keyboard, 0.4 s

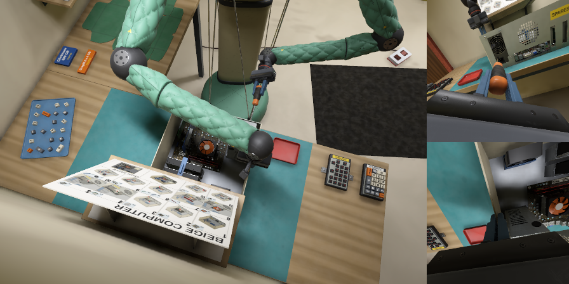R 132 976 286, 0 100 0, -96 0 29, 3. L 195 1067 654, -29 0 -96, -79 57 24, 29. Base. Camera 1138, -1 93 36, 100 1 0

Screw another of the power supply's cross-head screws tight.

R> x3 L> d12 f25 s1 i12 j41 x29
